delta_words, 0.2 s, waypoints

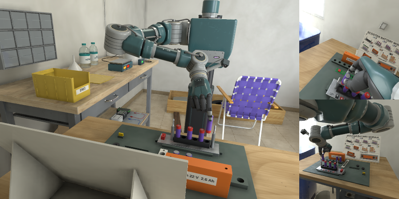R 220 291 636, 25 94 -25, -30 -17 -94, 5, tips 16 33 124, 17 61 125, 7 45 63, -10 42 56, -22 41 51. Base. Camera 1250, 1 35 94, 100 -4 0

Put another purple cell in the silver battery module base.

R right 2 down 20 away 5 tipnear 4 tipleft 2 close 5t502518494i502483494m500500500r500500500l500500500 B500500500
